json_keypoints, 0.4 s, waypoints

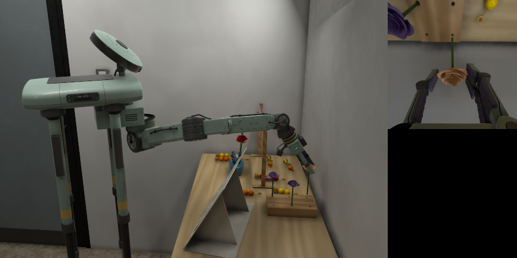R 875 -382 185, 51 -23 -83, 42 91 0, 56. Base. Camera -28 -1615 802, 29 91 -29, 95 -31 -2
{"arm": {"points": [813.4, -354.8, 284.4, 859.2, -416.9, 185.0, 890.8, -347.8, 185.3]}, "base": [0.0, 0.0, 0.000]}

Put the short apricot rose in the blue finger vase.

{"arm": {"points": [740.7, -295.3, 359.0, 809.1, -342.3, 266.6, 815.7, -278.4, 261.4]}, "base": [-0.1, 0.0, 0.000]}
